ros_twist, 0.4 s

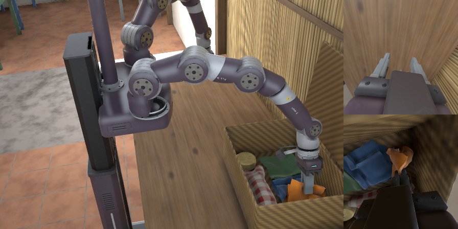R 548 -378 111, -2 -28 -96, -7 -96 28, 6. L 385 436 170, 0 -1 -100, 100 -1 0, 59. Base. Camera 29 -1181 1011, 9 83 -54, 99 -15 -8

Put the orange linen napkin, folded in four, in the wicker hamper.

right_twist: {linear: {x: 0.004, y: 0.051, z: -0.039}, angular: {x: -0.17, y: 0.01, z: 0.00}}
right_gripper: {position: 0.004}
left_twist: {linear: {x: 0.000, y: 0.000, z: 0.000}, angular: {x: 0.00, y: 0.00, z: 0.00}}
left_gripper: {position: 0.059}
cmd_vel: {linear: {x: 0.000, y: 0.000}, angular: {z: 0.000}}
